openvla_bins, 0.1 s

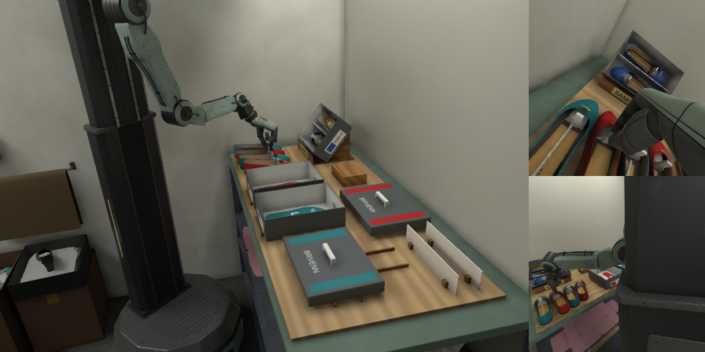R 19 -141 1971, 8 90 42, 99 -13 9, 0, tips 19 45 149, 22 66 151, 8 53 78, -13 51 69. Base. Camera 767, -7 -91 -41

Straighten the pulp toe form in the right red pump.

128 128 128 128 128 128 0 128 128 128 128 128 128 128 128 128 128 128 128 128 128 128
